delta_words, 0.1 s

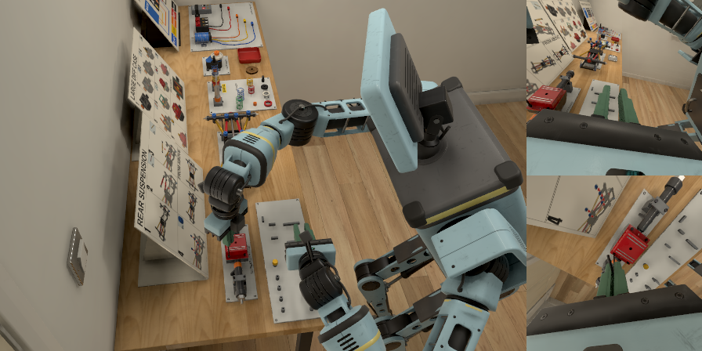R -85 995 709, -1 100 0, 58 0 82, 2. L 100 959 715, -13 28 95, 99 1 13, 16. Base. Camera 1147, 0 73 68, 100 0 0

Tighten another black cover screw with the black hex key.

R down 1 cw 26 close 2 L right 0 B500500500
